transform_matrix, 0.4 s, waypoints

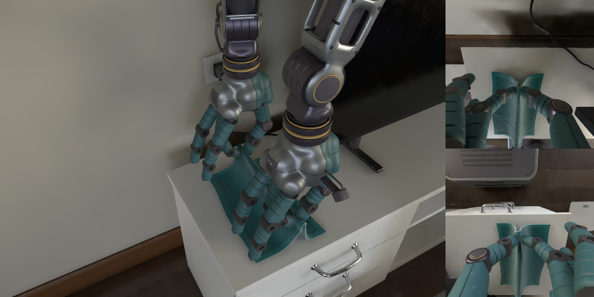R 524 170 91, 0 0 -100, 1 100 0, 2, tips 0 -17 232, 37 124 232, 0 14 234, -37 124 232. L 778 160 91, 0 0 -100, 0 -100 0, 3, tips 0 15 232, 37 -124 232, 0 -16 234, -37 -124 232. Camera 113 525 749, 69 -32 -65, -45 -89 -4
right matrix: -1.000 0.006 0.002 0.524 0.006 1.000 -0.003 0.170 -0.002 -0.003 -1.000 0.091; gripper: 0.002; thumb: 0.000 -0.017 0.232; index: 0.037 0.124 0.232; middle: 0.000 0.014 0.234; ring: -0.037 0.124 0.232
left matrix: 1.000 0.001 -0.002 0.778 0.001 -1.000 -0.002 0.160 -0.002 0.002 -1.000 0.091; gripper: 0.003; thumb: 0.000 0.015 0.232; index: 0.037 -0.124 0.232; middle: 0.000 -0.016 0.234; ring: -0.037 -0.124 0.232

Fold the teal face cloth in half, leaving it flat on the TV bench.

right matrix: -1.000 0.005 0.002 0.524 0.005 1.000 -0.003 0.158 -0.002 -0.003 -1.000 0.116; gripper: 0.000; thumb: 0.000 -0.006 0.227; index: 0.037 0.125 0.232; middle: 0.000 -0.002 0.228; ring: -0.037 0.125 0.232
left matrix: 1.000 -0.006 -0.001 0.778 -0.006 -1.000 0.001 0.149 -0.001 -0.001 -1.000 0.116; gripper: 0.000; thumb: 0.000 0.004 0.227; index: 0.037 -0.125 0.232; middle: 0.000 0.001 0.227; ring: -0.037 -0.125 0.232
